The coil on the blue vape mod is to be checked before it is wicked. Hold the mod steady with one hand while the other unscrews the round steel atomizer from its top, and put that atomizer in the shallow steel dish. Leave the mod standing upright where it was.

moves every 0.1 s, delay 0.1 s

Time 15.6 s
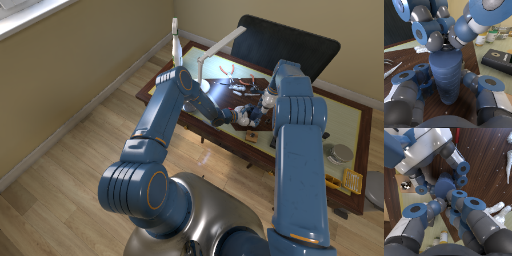C560 R587661373500600499529500596000t500485615i517507618m483507618e561580306 L582678373595524520520500402033t500528615i515473617m485473617e488601353

R500501501501448500500
R499501501500448500500
R499500501500448500500
R499500501500448500500
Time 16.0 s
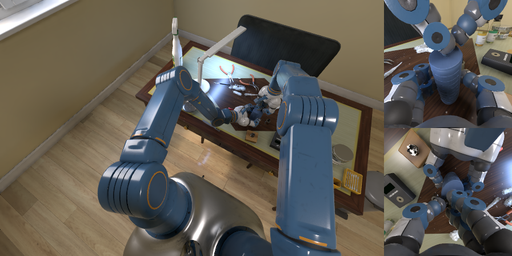C560 R587661373501600500452500588000t500485615i517507618m483507618e565578305 L582678373595524520520500402033t500528615i515473617m485473617e487601353

R498501501500447500500
R498501501500447500500
R498501501500448500500
R498501500499448501500
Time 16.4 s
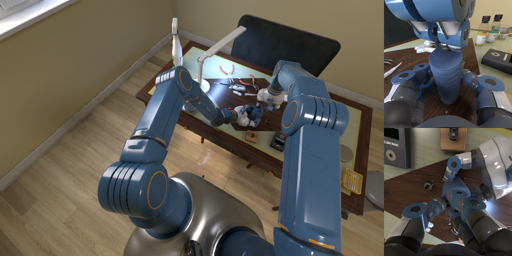C560 R587661374501600501404500527000t500485615i517507618m483507618e568578304 L582678373595524520520500402033t500528615i515473617m485473617e487601353

R498501500499448500500
R498501500500448500500
R498501500500449500500e503500499
R498501499500458500500
